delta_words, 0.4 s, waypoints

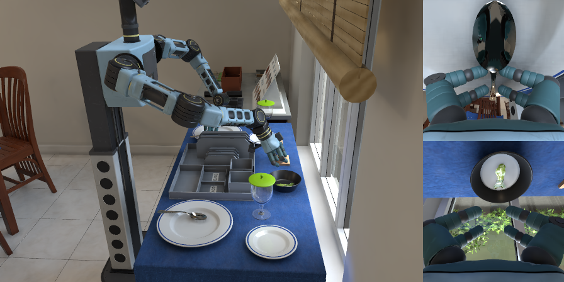R 254 710 1302, 52 85 -6, 11 0 99, 32, tips 19 -24 110, 19 25 110, -19 25 110, -19 -25 110. L -54 824 1819, -36 93 -6, 16 0 -99, 14, tips 19 15 109, 19 -15 109, -19 -15 109, -19 15 109. Base. Camera 1591, -2 42 91, 100 4 0

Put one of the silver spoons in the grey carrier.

R left 108 up 42 near 48 tipaway 2 cw 1 tipleft 14 close 6t500503499i500496498m500496498r500505498 L right 0 tipaway 0 close 14t500492500i500507500m500505501r500493500 B500500500
